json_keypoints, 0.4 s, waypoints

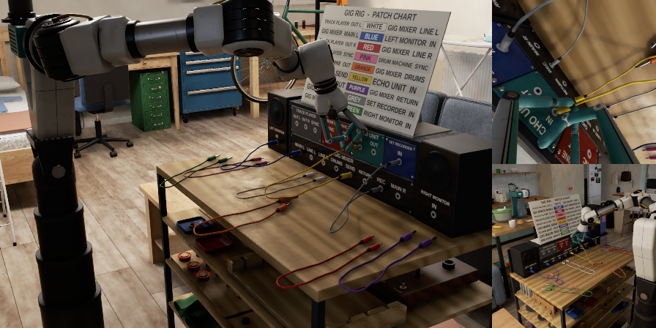R 715 -270 109, 36 1 -93, -40 90 -15, 28, tips 0 -8 176, -38 -21 122, -7 6 174. Base. Camera -212 -1421 569, 45 84 -31, 88 -48 -2
{"arm": {"points": [671.9, -270.8, 220.6, 724.4, -291.6, 112.1, 705.2, -248.7, 105.0], "thumb": [0.0, -7.9, 175.7], "index": [-37.9, -21.5, 122.2], "middle": [-6.7, 6.1, 173.5]}, "base": [0.0, 0.0, 0.000]}

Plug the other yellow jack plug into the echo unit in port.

{"arm": {"points": [686.2, -270.6, 220.7, 738.4, -290.3, 112.1, 720.1, -249.5, 105.4], "thumb": [0.0, -7.7, 176.4], "index": [-37.3, -22.0, 122.8], "middle": [-5.2, 1.8, 171.7]}, "base": [0.0, -0.1, 0.000]}
